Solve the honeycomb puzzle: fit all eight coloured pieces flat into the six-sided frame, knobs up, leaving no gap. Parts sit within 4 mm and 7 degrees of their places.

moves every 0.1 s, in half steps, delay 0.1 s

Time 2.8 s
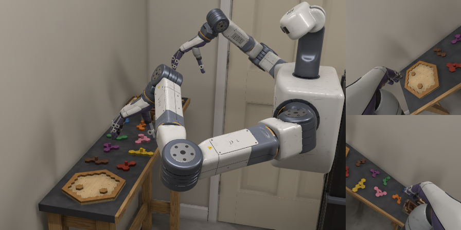C522 R519627677500600500403500524096t515488623i521606624m504606625r487607622l472604602e599623714 L475649568500600500597500477096t515512623i521394624m504394625r487393622l472396602e509630484

hold
B503500505
B512500518
B523500536
B534499552
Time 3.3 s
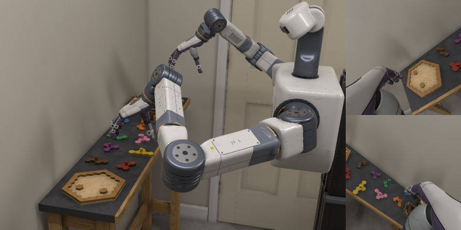C522 R514626675499600500402499521096t515488623i521606624m504606625r487607622l472604602e595623714 L473648564500600500598500480096t515512623i521394624m504394625r488393622l472396602e509630482

B541498562
B544496567
B542494567
B537493561
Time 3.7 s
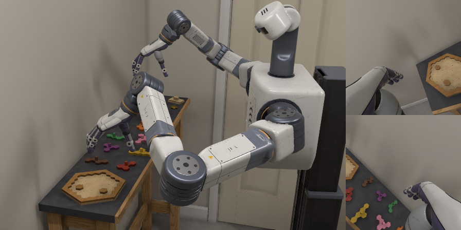C522 R478627659500600500400500502096t515488623i521606624m504606625r487607622l472604602e555623712 L458649542500600500600500498096t515512623i521394624m504394625r487393622l472396602e510630469

B530493549
B520494534
B509497516
hold
